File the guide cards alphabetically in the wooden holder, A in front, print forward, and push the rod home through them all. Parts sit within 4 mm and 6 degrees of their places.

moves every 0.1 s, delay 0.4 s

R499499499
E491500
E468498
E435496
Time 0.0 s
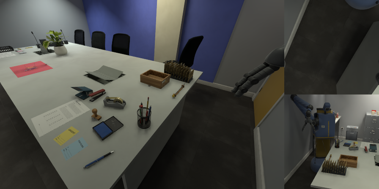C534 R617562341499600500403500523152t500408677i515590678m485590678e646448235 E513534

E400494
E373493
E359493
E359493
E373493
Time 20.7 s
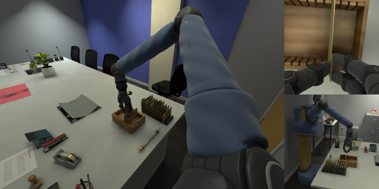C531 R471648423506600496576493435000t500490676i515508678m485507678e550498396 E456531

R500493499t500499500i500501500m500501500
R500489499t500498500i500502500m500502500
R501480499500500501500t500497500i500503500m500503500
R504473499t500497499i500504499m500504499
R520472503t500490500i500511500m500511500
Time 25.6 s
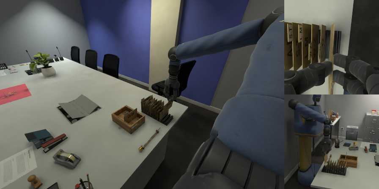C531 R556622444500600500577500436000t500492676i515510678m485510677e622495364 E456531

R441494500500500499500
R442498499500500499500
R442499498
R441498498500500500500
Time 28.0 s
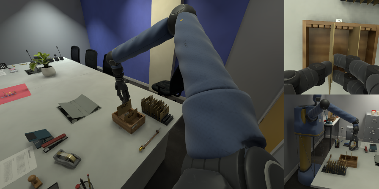C531 R464633444508600500576494435000t500492676i515510678m485510677e544496395 E456531

R498507497
R500507498499500500500
R501508500499500501500
R502512501498500502500
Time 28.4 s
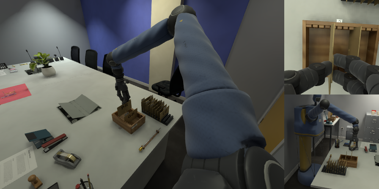C531 R464635444508600500576494435000t500492676i515510678m485510677e543497396 E456531

R503515502498500502500
R503517502498500502500
R502516501
R501512500
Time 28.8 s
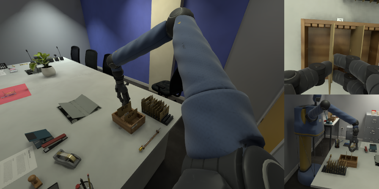C531 R464639444507600499576494435000t500492676i515510678m485510677e543500397 E456531

R500508499
hold
hold
R501499498
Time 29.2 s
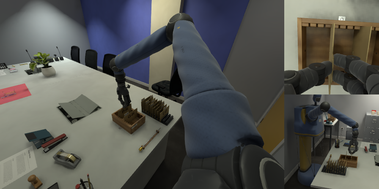C531 R465647445505600496576494435000t500492676i515510678m485510677e543504399 E456531

hold
Rt500521489i500483492m500483492
R500498499t500507497i500494498m500494498
R500497499t500499500i500501500m500501500
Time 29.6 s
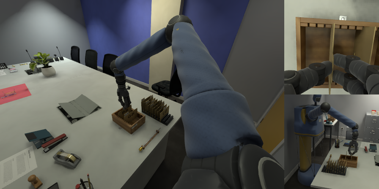C531 R465648445505600497576494435000t500492676i515510678m485510677e543505399 E456531

R500494499t500498500i500502500m500502500
R500489499t500497500i500503500m500503500
R500480498t500497499i500504499m500504499e505497498
R504473498500500501500t500489500i500509500m500510500
R521472499i500507500m500507500
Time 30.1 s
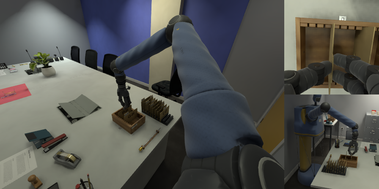C531 R465648445505600497576494435000t500489677i515512678m485511678e544505399 E456531

R538477500
R550487500501500500500i500502500
R553494500501500501500
R554498499
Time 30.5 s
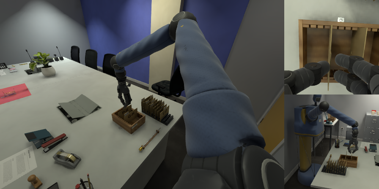C531 R468638445504600497576495435015t500481676i515518678m485519677e550500397 E456531

R554499500e548511493
R554498500501500500500
R554498500
R554498499
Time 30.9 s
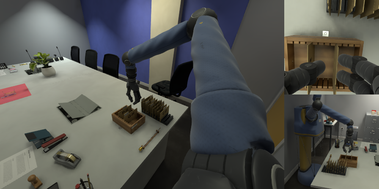C531 R489636446502600498576497435020t500478677i515520678m485520678e571500394 E456531

R554498499
R554498500501500500500
R554498501e547524484
R549498500
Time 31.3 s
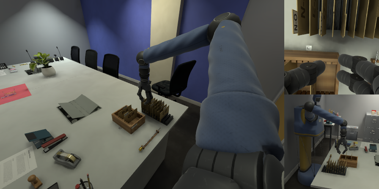C531 R511636447501600499576498435020t500478677i515520678m485520678e592505389 E456531

R544498500
R540501500501500500500
R540509500e526513486
R538516499e512493488
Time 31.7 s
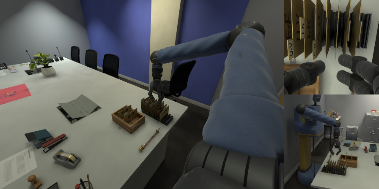C531 R530636447500600499576500435020t500478677i515520678m485520678e608511383 E456531

R525518500e498483495
R509517499e495494502
R501510499e497503504
Re500505502
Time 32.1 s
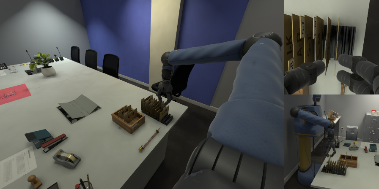C531 R547639448499600500576501435020t500478677i515520678m485520678e622520376 E456531

hold
hold
hold
hold
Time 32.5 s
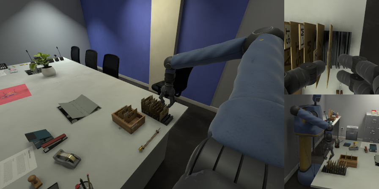C531 R551645448500600500576500435020t500478677i515520678m485520678e622516375 E456531

R499499499
R499498499
R499498498
hold
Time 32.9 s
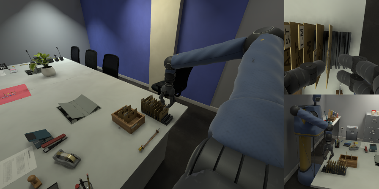C531 R551645448500600500576500435020t500478677i515520678m485520678e622516375 E456531

hold
R500499499t500501500
R500506499t500505500i500496500m500496500
R500512499
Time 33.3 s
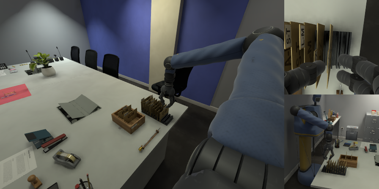C531 R551645448500600500576500435020t500478677i515520678m485520678e622516375 E456531

R501514498t500505500i500496500
R501510498t500505500i500495500m500496500
R502507497t500505500m500496500
R502505497t500505500i500496500m500496500
R500503498t500505500i500495500m500496500
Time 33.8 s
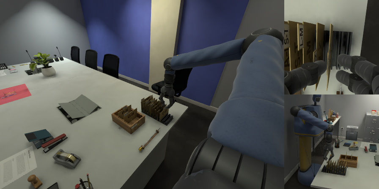C531 R551649448500600500576500435013t500482677i515517678m485517678e621518377 E456531

Rt500505500m500496500
R499499500i500495500m500496500
R499498500t500501500i500499500m500501500
Rt500511494i500491496m500492496
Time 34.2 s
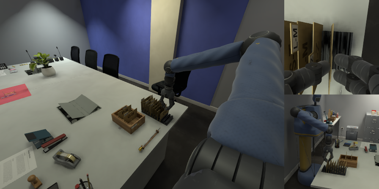C531 R551653448500600500576500435003t500487677i515513678m485513678e622520377 E456531

R499496499t500522488i500483492m500484492
R500486498t500529482i500477488m500478489
R500474498t500527484
R500459498t500527484
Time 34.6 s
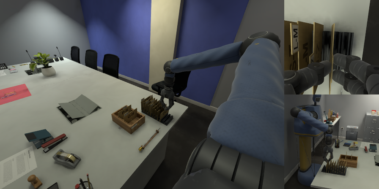C531 R551653448500600500576500435000t500489677i515511679m485512678e621520377 E456531

R500449498m500479490
R499444498
R499444498
R496445497500500499500
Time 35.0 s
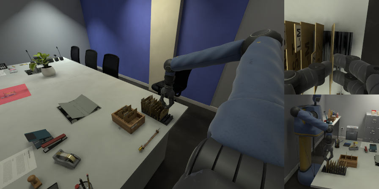C531 R551648448500600500576500435000t500492676i515510678m485510677e622517376 E456531

R491448495500500498500
R477457491
R463468487499500498500
R454482485499500498500e460467508
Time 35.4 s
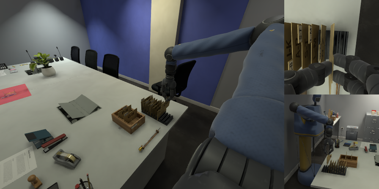C531 R551624448500600501576501435000t500492676i515510678m485510677e621502369 E456531

R450491484500500498500e457469509
R448496482500500499500e461480512
R449498482500500499500e465491514
R449499483e464493515
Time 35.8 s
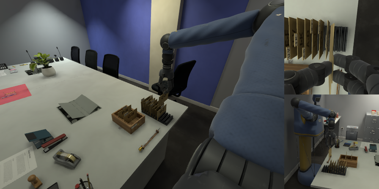C531 R540608444503600501576498435000t500492676i515510678m485510677e610489369 E456531

R448500483500500500500
R448499482500500500500e462495515
R448500482500500499500e464501516
R449503483e462503517
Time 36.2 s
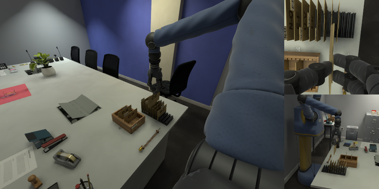C531 R519607438506600501576496435000t500492676i515510678m485510677e594481374 E456531

R453511484499500500500
R464526488
R478540492
R491545496
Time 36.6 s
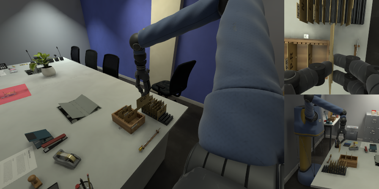C531 R498608431508600501576494435000t500492676i515510678m485510677e577479379 E456531

R498543499
R501532499
R501520499
R500508499
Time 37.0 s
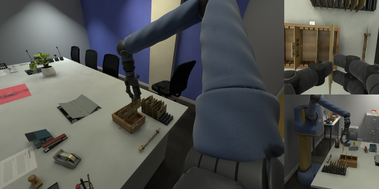C531 R485621427509600500576493435000t500492676i515510678m485510677e566484386 E456531

hold
hold
hold
hold
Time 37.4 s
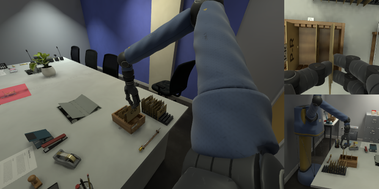C531 R484633426508600500576493435000t500492676i515510678m485510677e564489389 E456531

hold
R501498498
hold
R501498498
